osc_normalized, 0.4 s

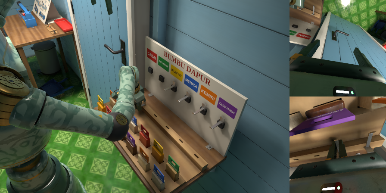R 531 -104 39, 21 0 -98, 1 100 0, 9. L 522 164 445, 18 14 -97, -16 98 11, 110. Base. Camera 98 -777 780, 44 63 -64, 82 -57 0

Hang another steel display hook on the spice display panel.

[0.053, 0.001, 0.413, 0.000, 0.000, 0.000, 1.00, 0.000, 0.000, 0.000, 0.000, 0.000, 0.000, -1.00, 0.000, 0.000, 0.000]
